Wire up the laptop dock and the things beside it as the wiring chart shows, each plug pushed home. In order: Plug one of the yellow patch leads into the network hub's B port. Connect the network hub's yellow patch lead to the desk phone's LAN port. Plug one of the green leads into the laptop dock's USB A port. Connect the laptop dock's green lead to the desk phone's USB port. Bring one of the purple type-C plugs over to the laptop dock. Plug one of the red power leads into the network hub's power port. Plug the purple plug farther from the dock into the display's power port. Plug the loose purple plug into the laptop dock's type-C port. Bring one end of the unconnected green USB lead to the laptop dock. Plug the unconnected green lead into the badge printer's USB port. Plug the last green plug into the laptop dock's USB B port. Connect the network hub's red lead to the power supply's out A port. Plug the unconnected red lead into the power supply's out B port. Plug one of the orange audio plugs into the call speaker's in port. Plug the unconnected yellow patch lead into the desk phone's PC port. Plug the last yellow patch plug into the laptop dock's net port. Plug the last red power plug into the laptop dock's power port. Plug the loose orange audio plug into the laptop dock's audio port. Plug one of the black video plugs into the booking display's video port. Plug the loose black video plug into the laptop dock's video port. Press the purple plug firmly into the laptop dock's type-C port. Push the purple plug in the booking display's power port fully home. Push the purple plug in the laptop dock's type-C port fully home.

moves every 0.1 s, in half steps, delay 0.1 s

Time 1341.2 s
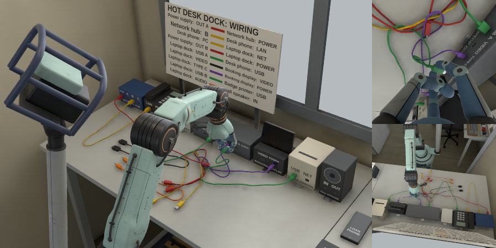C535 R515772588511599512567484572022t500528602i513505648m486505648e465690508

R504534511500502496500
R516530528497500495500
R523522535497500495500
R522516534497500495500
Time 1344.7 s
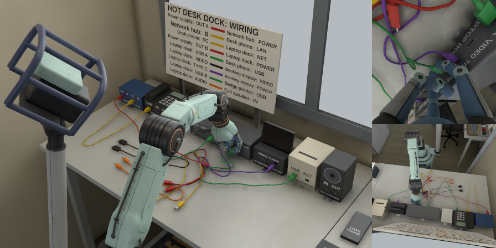C535 R523782600521597511566477572022t500529602i513504648m486505648e469699519

R501500502
hold
hold
hold
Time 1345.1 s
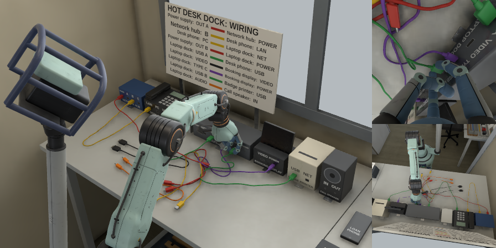C535 R523781600521597511566477572022t500528602i513504648m486505648e469699519

hold
R503502501502496499500
R504500500501492497500
R506500499501492497500
R504500500502492499500
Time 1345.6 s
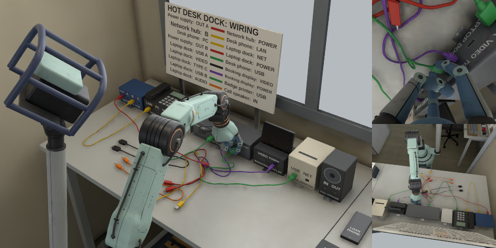C535 R524781600522597512563476574022t500529602i513504648m486504648e469698519

R501500502502500499500
R499500503500508500500
R499502505500512500500
R499502505502512499500
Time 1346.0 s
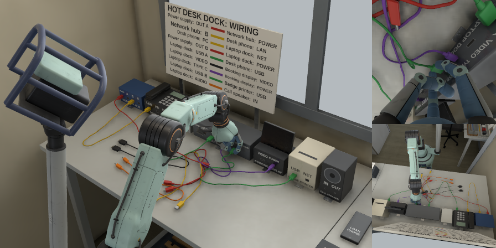C535 R524781600522597513564476573022t500528602i513503647m486504648e469698519

R499500505502512499500
R499500505502510499500
R502500503502502499500
R504500500502492499500
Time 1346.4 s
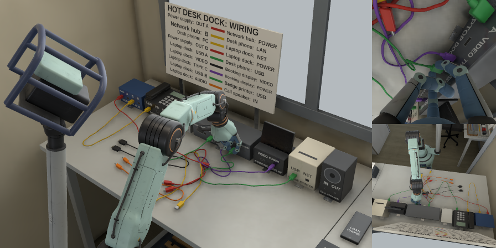C535 R523782601524596512569475567022t500529602i513503647m486504648e469699519

R506500499502488499500
R506500499501488497500
R506500499501488497500
R506500499502490499500
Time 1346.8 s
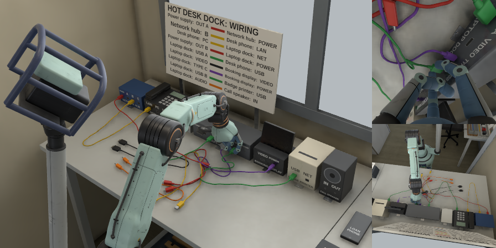C535 R524781600524596514563473573021t500528602i513503647m486504648e469698518

R503502501502498499500
R500502504502506499500
R499500505500512500500
R499500505500512500500
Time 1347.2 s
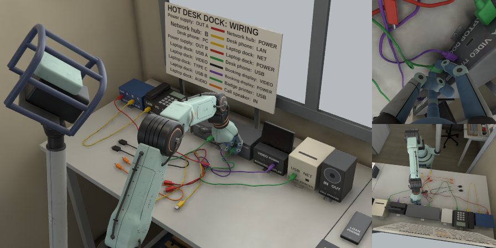C535 R524781600524596515564473572021t500529602i513502647m486504648e469697518

R499502505500512500500
R499502505500510500500
R500502504502502499500
R503500501502492499500
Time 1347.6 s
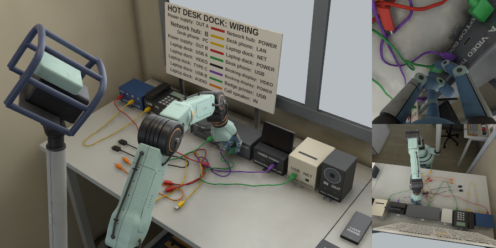C535 R524782601525596513569473567021t500528602i513503647m486503648e469698519

R506500499500490500500
R504502500500490500500
hold
R501500502500502500500
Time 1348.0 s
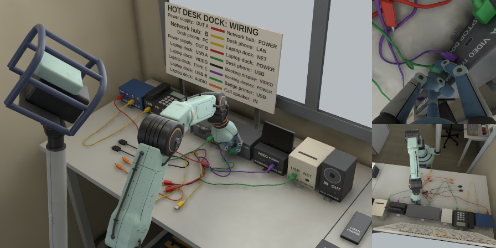C535 R524781600524596515564473571021t500529602i513502647m486503648e469698518

hold
hold
hold
hold
R503502501500496500500
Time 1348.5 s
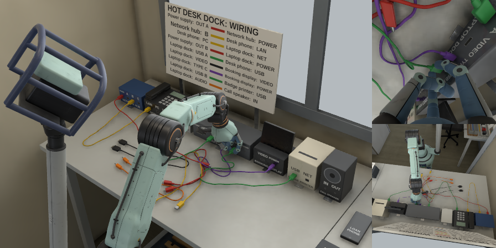C535 R524781600524596514565473571021t500528602i513502647m486503648e469698518

R504502500502492499500
R504500500502490499500
R504500500500492500500
R504500502500500500500
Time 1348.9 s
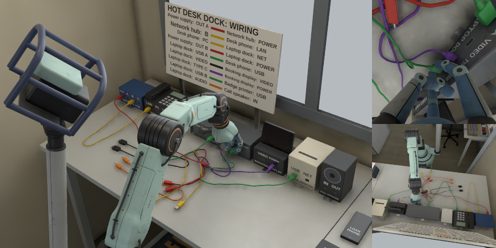C535 R524781600524596516561472574021t500529602i513502647m486503648e469697517

R501500506502508499500
R500502507502510499500
R499502505502512499500
R500502507501512497500
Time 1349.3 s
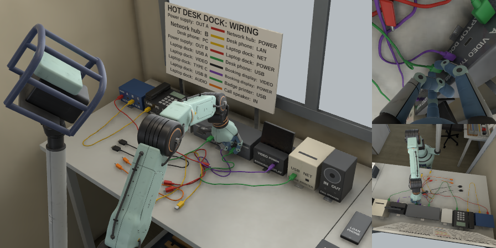C535 R524781601525596515565472570021t500529602i513502647m485503648e469697518

R500502507501510497500
R502502503500502500500
R505500501500492500500
R507500500502488499500
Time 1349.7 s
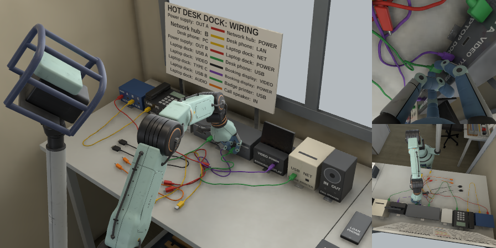C535 R524781601526596514568472568021t500528602i512502647m485502648e468698519

R506502499502488499500
R507502500502488499500
R507502500502488499500
R505500501500498500500
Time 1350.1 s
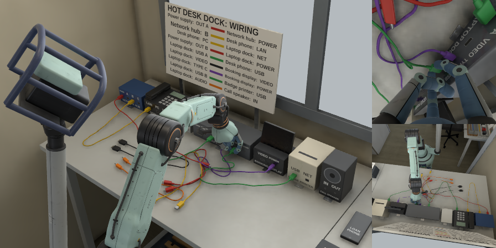C535 R525781601525595517561471573021t500529602i513501646m485502647e469697517

R503500505500508500500
R500502507502510499500
R500502507502512499500
R500502507500512500500
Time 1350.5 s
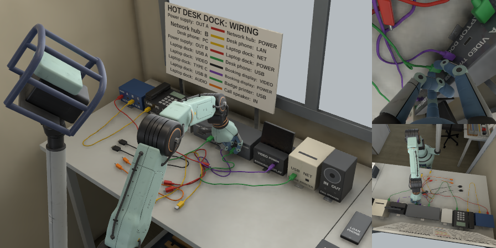C535 R524781601526595517565470570021t500528602i512501646m485502647e468697518

R500502507500510500500
R502502503502502499500
R505502501502492499500
R507500500500488500500
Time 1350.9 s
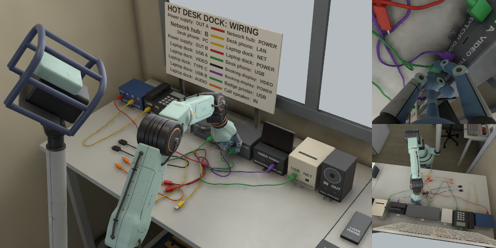C535 R524781601526595516568470567021t500529602i512501646m485502647e468698518

R505500501499490498500
hold
R502502503500502500500
hold
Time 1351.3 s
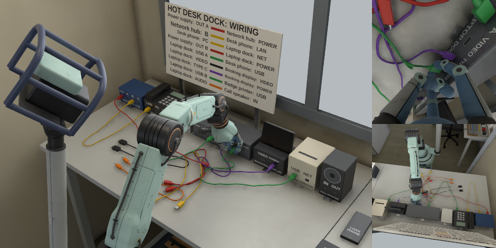C535 R525781601526595516564470571021t500529602i512501646m485502647e468697518

hold
hold
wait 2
R504500502502496499500
R505500501502490499500
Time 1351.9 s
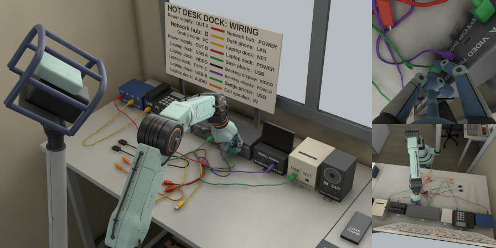C535 R524781601526595516565471570021t500529602i512501646m485502647e468697518

R505502501502488499500
R505502501500490500500
R504500502500498500500
R501502506502508499500
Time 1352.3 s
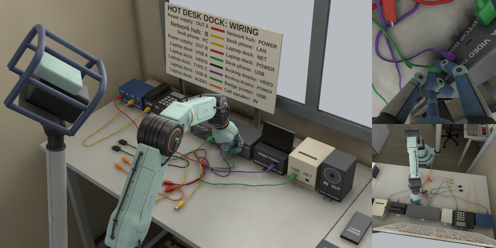C535 R525781601525595518559470575021t500529602i512501646m485502647e469697517

R500502507502510499500
R500502507502510499500
R500500507502510499500
R500500507500508500500
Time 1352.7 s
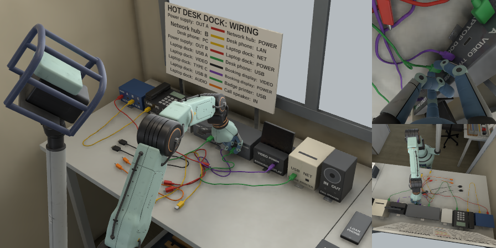C535 R524781601526595517564470571021t500528602i512501646m485502647e468697518

R503502505500500500500
R505502501502492499500
R507502500502488499500
R507502500502486499500
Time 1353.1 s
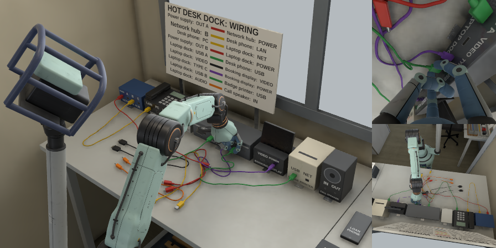C535 R524781601526595517564469570021t500529602i512501646m485501647e468697518

R507500500502486499500
R507500500502488499500
R505502504500496500500
R501502506500504500500
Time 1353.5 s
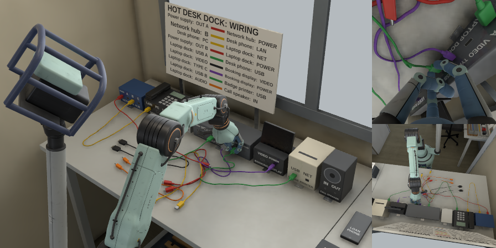C535 R525781601525595520557469576021t500529602i512501646m485501647e469696516

R500500507502510499500
R500500507502512499500
R500502507500512500500
R500502507500510500500
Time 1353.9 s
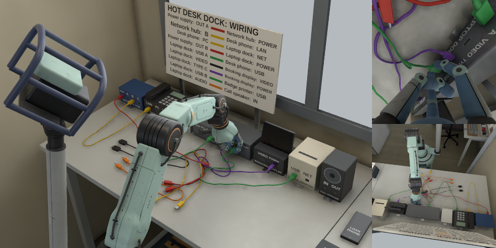C535 R525781601526595519562469572021t500529602i512501646m485501647e468697517

R503500505502502499500
R504500502501492497500
R505502501500488500500
R505502501500490500500
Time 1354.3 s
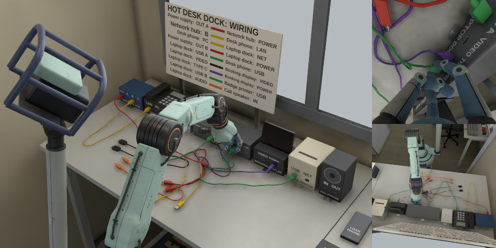C535 R524781601527595518563468571021t500529602i512501646m485501647e468697517

hold
R502500503500500500500
R503500505500502500500
hold
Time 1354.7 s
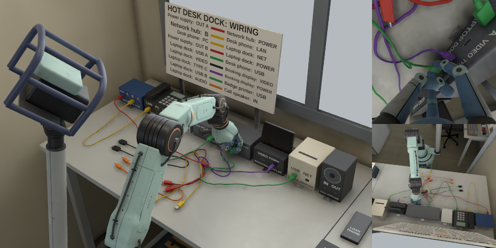C535 R525781601526595519560469574021t500528602i512501646m485501647e468697517

hold
R504502502
hold
hold
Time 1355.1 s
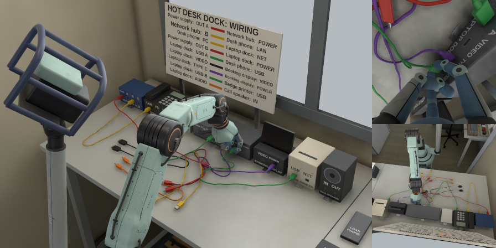C535 R525781601526595519561469573021t500529602i512501646m485501647e468697517

R504502502502496499500
R505502501502494499500
R505502501502492499500
R506502503502492499500
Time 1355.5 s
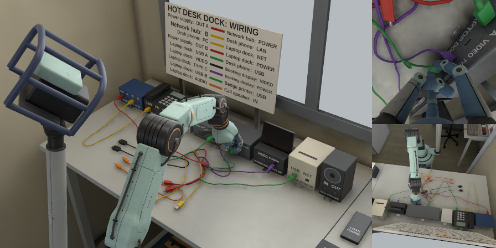C535 R525781601526595520559469575021t500529602i512501646m485501647e468696517

R505500504502500499500
R501502506502508499500
R500502507502510499500
R500502507502510499500
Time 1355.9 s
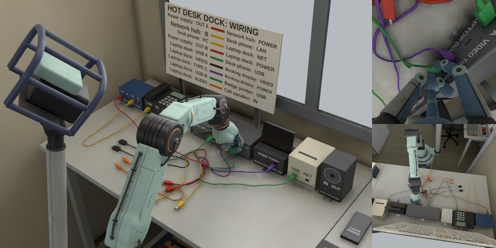C535 R525781601526594520558468574021t500529602i512500646m485501647e468696516

R501502509502510499500
R502502508502508499500
R503502505500502500500
R505502504500494500500
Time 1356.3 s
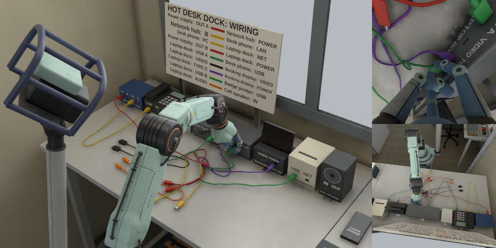C535 R524782602528594519564467570021t500529602i512500646m485500647e468697517

R506502503502490499500
R505500501502490499500
hold
R505502504500500500500
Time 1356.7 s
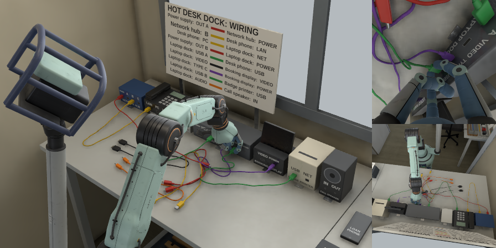C535 R525782601527594521560467573021t500528602i512500646m485500647e468696516

hold
hold
hold
R501500502
R499500498
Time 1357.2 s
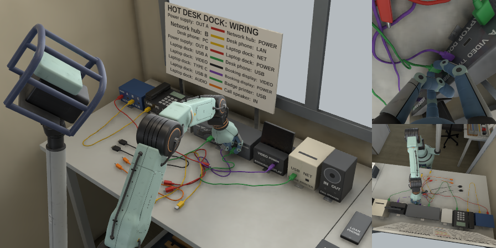C535 R525782601526594520560467573021t500529602i512500646m485500647e468696517

R498500497
R496500498
hold
R499500498
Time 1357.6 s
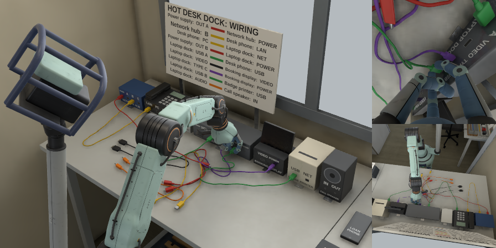C535 R524782601527594520560467573021t500528602i512503647m485503648e468695516

hold
R500500500
Ri507504500m496502500
Ri512507499m493504500
Ri511506498m491505500
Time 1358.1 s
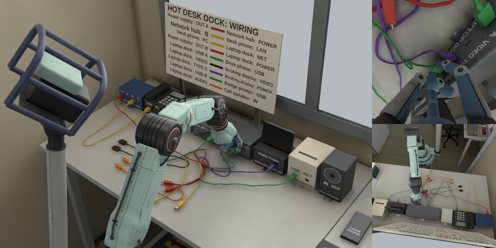C535 R524782600527594520560467573024t500529602i515505647m484504648e468695516

Ri509505499m494504500
Ri500502501m500502500
Ri495501502m504501499
Ri490499502
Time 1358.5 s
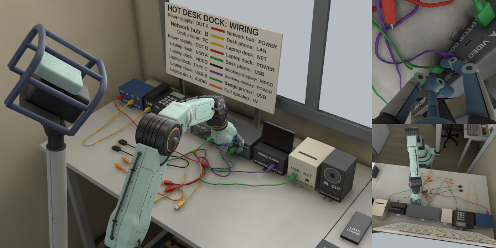C535 R524781600527594521560467573035t500529602i522511646m478509648e468695516

Ri494499501
Ri499499500m501501500
Ri502500499
hold
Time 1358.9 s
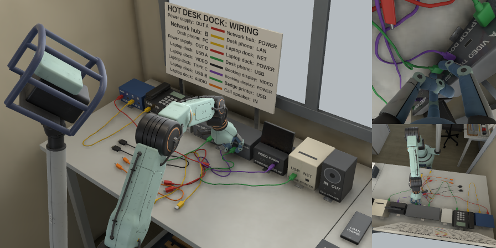C535 R524782601527594521560467573029t500529602i516510647m481510647e468695516

hold
hold
R493500492500502504500
R488500484501502509500
R487500482500500512500
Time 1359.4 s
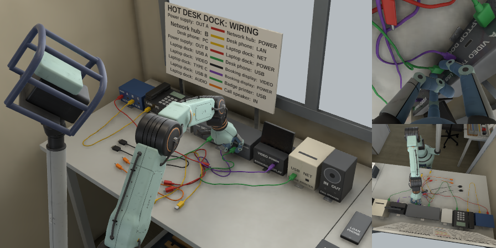C535 R523782600526594520561468573030t500529602i518510647m482510647e467695515

R489502485500500512500
hold
R499500498
hold
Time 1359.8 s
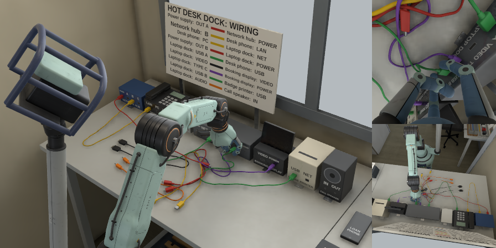C535 R521782597519596521563472572030t500528602i518510647m482510647e468694513

hold
Ri491495500m510495500
hold
hold
hold
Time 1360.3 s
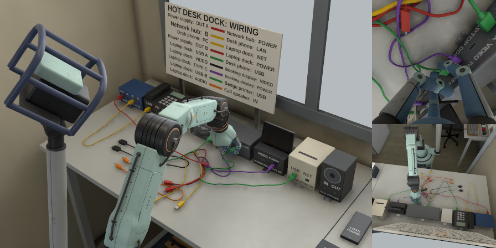C535 R521782597519596521563472573022t500529602i512507647m488507648e468694513

hold
hold
hold
hold
hold
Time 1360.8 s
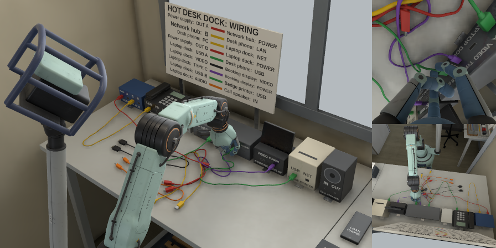C535 R521782597519596521563472572017t500528602i510505647m491505647e468694513

hold
R501500502
R505500504
R506500506
R506502506m501501499
R507502508i498502500m501503499
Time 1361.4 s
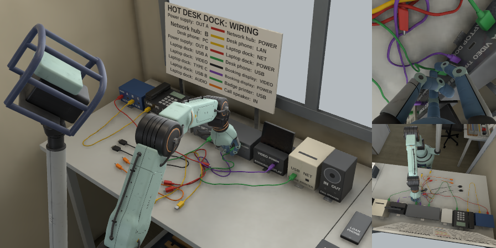C535 R522782598519596520563472573016t500529602i510504647m491503647e468694514

R509502508i497504500m502506499
R511502510i497508501m502509501
R511502510i497513502m503513502
R513502514i497518503m505518503
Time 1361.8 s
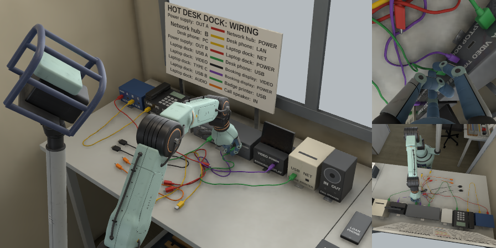C535 R523782598519596520563472573015t500528602i508500645m490500645e469695515

R514502515i497522503m505521503
R514500515
R515500517i499505500m501505500
R515500517i499508499m501508500
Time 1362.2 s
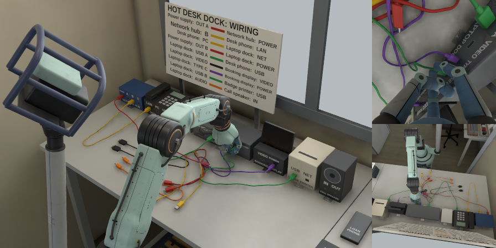C535 R523782599518596520563473573015t500529602i509502647m491502647e469697516

Ri499512499m501513500
R511500510i498521501m501522502
Ri499523503m499524504
R508498509i501524506m497526506
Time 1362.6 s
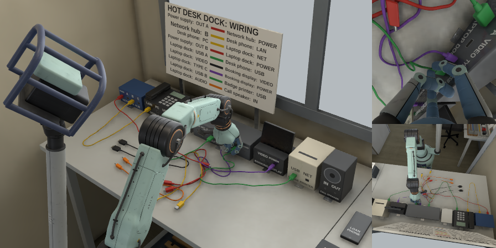C535 R524782600518596520563473573016t500529602i510498644m491498644e470697517

R503498501
R496500493
R493500492
R493500492
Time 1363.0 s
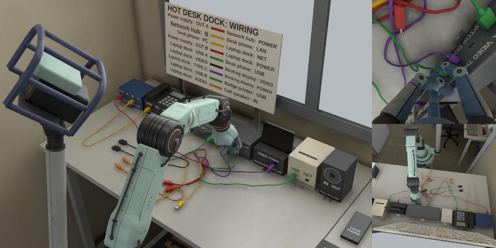C535 R522782598519596520563473573019t500528602i510507647m490507647e469695515

R498500497i498490497m502491498
Ri497481494m503481495
Ri496477492m505475492
Ri498495498m502494498
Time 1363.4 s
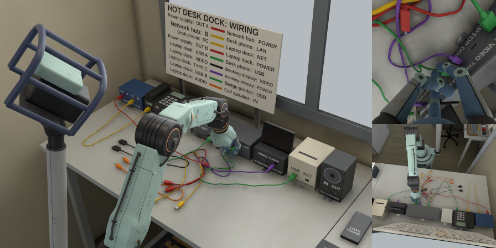C535 R521783597519596521563472572017t500529602i509504647m491504647e468694513

Ri499506501m501506501
Ri500509503m500510503
Rm500508502
Ri501505501m498506501
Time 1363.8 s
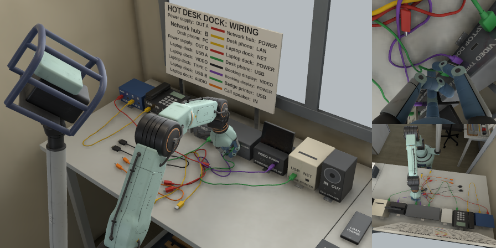C535 R521783597519596521563472573014t500528602i509501645m492500645e468694513

R500500500i507507500m492508500
hold
hold
hold
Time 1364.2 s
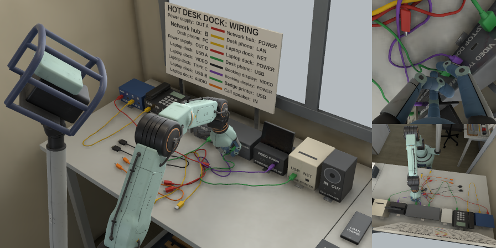C535 R521783597519596521563472572024t500529602i514507646m486508646e468694513

hold
hold
hold
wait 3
R499486498
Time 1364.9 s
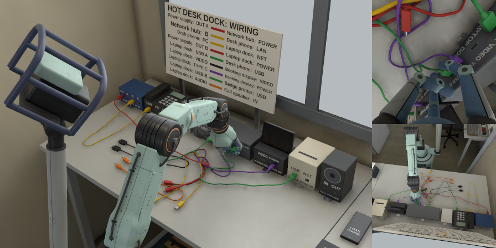C535 R521783597519596521563472572028t500529602i516509646m484510646e468694513

R497472495
R491466489
R486464485
R480466477
